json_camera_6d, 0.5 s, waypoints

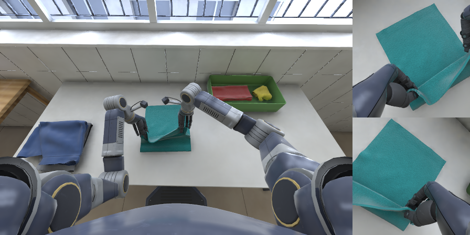R 26 62 695, -6 94 32, -5 -33 94, 2, tips 15 33 125, 21 49 125, 4 51 126, -13 48 122, -28 48 109. L -161 92 691, 30 91 30, -6 33 -94, 0, tips 16 -38 125, 21 -50 126, 2 -48 126, -13 -47 122, -27 -49 109. Base. Head 0 58. Camera 1486, 0 -53 -85
{"right": {"position": [0.026, 0.062, 0.695], "rotation": [-0.997, -0.038, -0.062, -0.046, -0.326, 0.944], "gripper": 0.002, "thumb": [0.015, 0.033, 0.125], "index": [0.021, 0.049, 0.125], "middle": [0.004, 0.051, 0.126], "ring": [-0.013, 0.048, 0.122], "little": [-0.028, 0.048, 0.109]}, "left": {"position": [-0.161, 0.092, 0.691], "rotation": [0.953, -0.263, -0.152, -0.060, 0.326, -0.943], "gripper": 0.000, "thumb": [0.016, -0.038, 0.125], "index": [0.021, -0.050, 0.126], "middle": [0.002, -0.048, 0.126], "ring": [-0.013, -0.047, 0.122], "little": [-0.027, -0.049, 0.109]}, "base": [0.000, 0.000, 0.000], "head": [0.000, 1.011]}

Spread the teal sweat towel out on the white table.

{"right": {"position": [0.026, 0.066, 0.733], "rotation": [-0.996, -0.094, -0.011, 0.003, -0.143, 0.990], "gripper": 0.000, "thumb": [0.020, 0.070, 0.108], "index": [0.018, 0.030, 0.116], "middle": [0.005, 0.042, 0.121], "ring": [-0.013, 0.047, 0.122], "little": [-0.028, 0.048, 0.109]}, "left": {"position": [-0.163, 0.092, 0.715], "rotation": [0.926, -0.375, -0.039, 0.029, 0.174, -0.984], "gripper": 0.000, "thumb": [0.019, -0.071, 0.108], "index": [0.019, -0.030, 0.116], "middle": [0.005, -0.037, 0.120], "ring": [-0.013, -0.047, 0.122], "little": [-0.027, -0.049, 0.109]}, "base": [0.000, 0.000, 0.000], "head": [0.001, 1.011]}
